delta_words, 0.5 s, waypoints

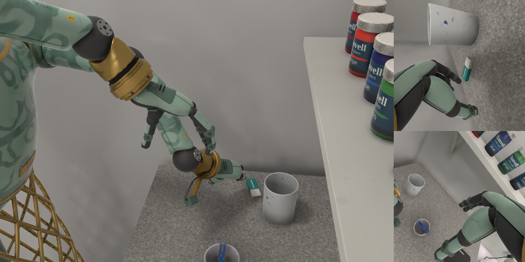R -45 350 474, 0 100 0, 99 0 -11, 81, tips 13 -10 103, 18 89 104, 3 90 105. L 45 620 687, -7 82 57, -99 0 -13, 34, tips 13 -7 105, 13 -70 105, 5 -37 62. Camera 669, -2 57 82, 100 4 0

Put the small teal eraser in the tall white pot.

R away 1 L right 47 down 1 away 22 tipnear 32 cw 1 tipright 4 open 1t500500500i499500500m500500500
